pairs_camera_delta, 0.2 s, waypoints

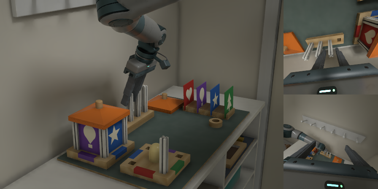R 234 -465 1155, -84 42 34, 20 -33 92, 128. L -45 18 1331, -31 81 50, -53 29 -80, 42. Camera 577, -1 -94 -34

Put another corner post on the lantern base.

R: position x=+0 y=+0 z=+0 | L: position x=+0 y=+0 z=+1 rotation rx=-0.1 ry=-0.4 rz=-0.2 grip=-40
